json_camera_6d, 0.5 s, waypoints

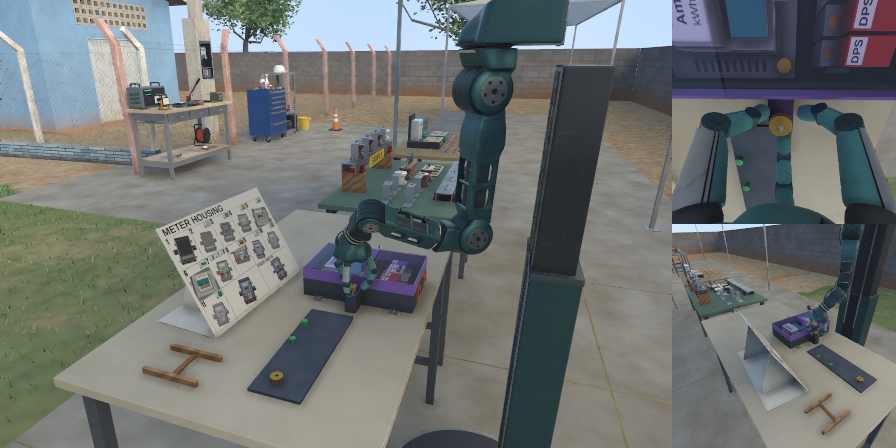R 46 166 1221, 4 90 44, 64 31 -70, 38, tips 0 -28 153, 23 13 152, -24 14 152. Base. Camera 646, 0 -94 -34
{"arm": {"position": [0.046, 0.166, 1.221], "rotation": [0.764, -0.315, 0.564, 0.644, 0.312, -0.698], "gripper": 0.038, "thumb": [0.000, -0.028, 0.153], "index": [0.023, 0.013, 0.152], "middle": [-0.024, 0.014, 0.152]}, "base": [0.000, 0.000, 0.000]}

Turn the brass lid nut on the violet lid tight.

{"arm": {"position": [0.042, 0.176, 1.193], "rotation": [0.776, -0.308, 0.551, 0.630, 0.321, -0.707], "gripper": 0.038, "thumb": [0.000, -0.027, 0.152], "index": [0.023, 0.013, 0.153], "middle": [-0.024, 0.014, 0.152]}, "base": [0.000, 0.000, 0.001]}
